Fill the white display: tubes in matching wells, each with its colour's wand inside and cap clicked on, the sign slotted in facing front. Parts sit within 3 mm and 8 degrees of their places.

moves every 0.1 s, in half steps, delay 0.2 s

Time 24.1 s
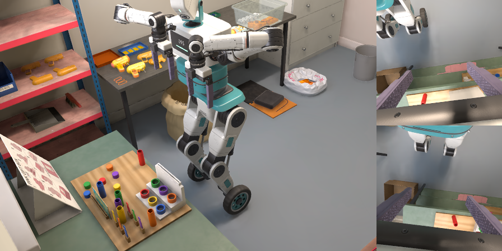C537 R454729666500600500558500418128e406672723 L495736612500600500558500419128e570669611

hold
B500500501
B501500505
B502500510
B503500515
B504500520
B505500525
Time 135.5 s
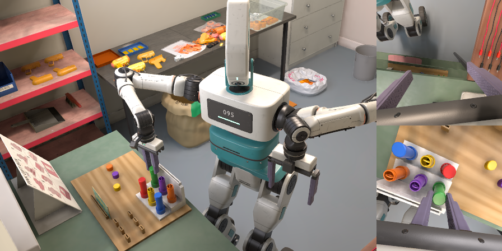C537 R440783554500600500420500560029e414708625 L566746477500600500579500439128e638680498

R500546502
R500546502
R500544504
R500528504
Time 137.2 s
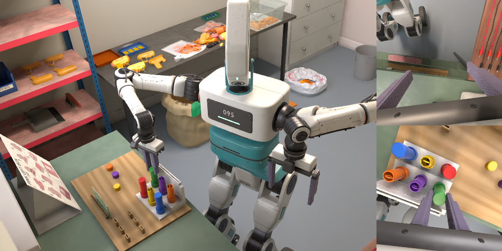C537 R440784554500600499420500560029e414709625 L566746477500600500579500439128e638680498

hold
hold
hold
R500478500e502486502
R494456503
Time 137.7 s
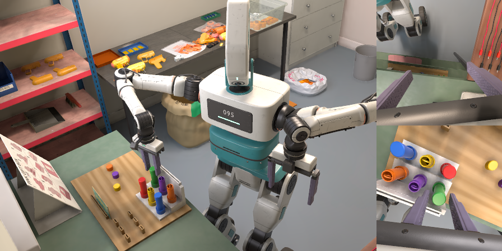C537 R440784555500600500420500560046e414709625 L566746477500600500579500439128e638680498

R474454513500502500500
R453464525
R430484537500504500500
R413504545500504500500
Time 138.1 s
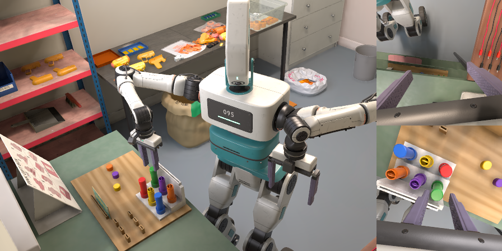C537 R437776557500600500421500561046e415708630 L566746477500600500579500439128e638680498

R406520548500504500500
R406528548500504500500
R410534547502506502500
R413540545502506502500
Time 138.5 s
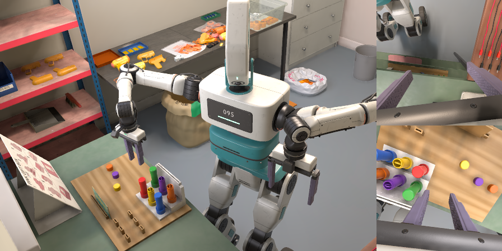C537 R418777566501600499422501563046e419714643 L566746477500600500579500439128e638680498

R417550543
R423560540500504502500
R438572532500504502500
R453576523500504502500
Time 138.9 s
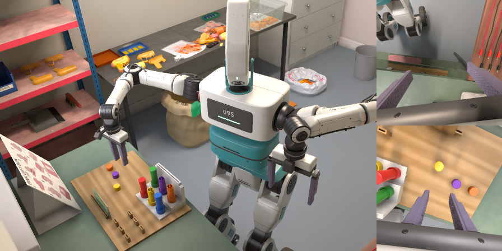C537 R399787576501600500425501566046e421717648 L566746477500600500579500439128e638680498

R474566513
R489548505
R498524500
hold
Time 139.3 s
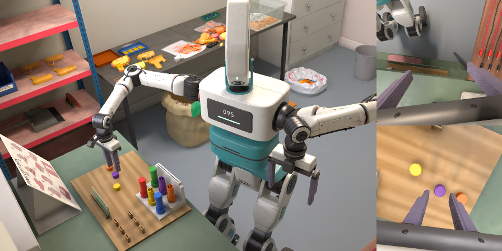C537 R391802581501600500426500567046e420719648 L566746477500600500579500439128e638680498

R500500500
R500500500
R500502500
R500514498
R500528498
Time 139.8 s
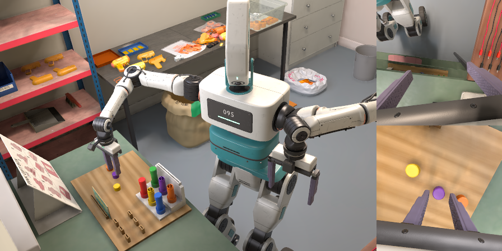C537 R390804581500600500426500567046e420719648 L566746477500600500579500439128e638680498

R500532498e495496489 Le500502500
R500526500500500500475
R500516500
R502510500
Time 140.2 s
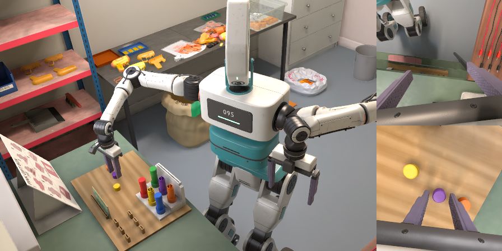C537 R390810580500600500426500567046e419719646 L566746477500600500579500439128e638680498

hold
hold
hold
hold
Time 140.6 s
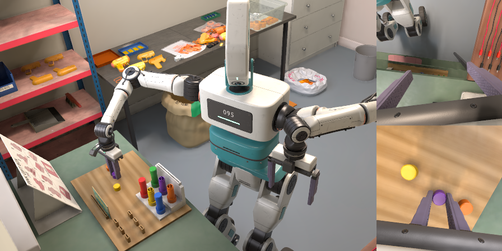C537 R391811580500600500426500567030e419719645 L566746477500600500579500439128e638680498

hold
R500476500
R504450496
R517426490
R532412481
R547414471
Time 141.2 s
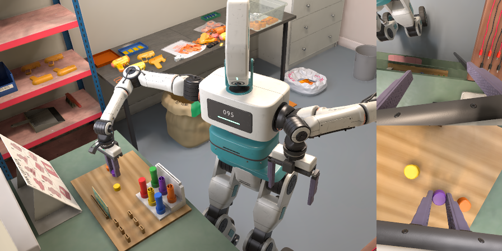C537 R391804580500600500426500567030e420718648 L566746477500600500579500439128e638680498

R560424462
R571438453
R578448450
R584456449e484472458
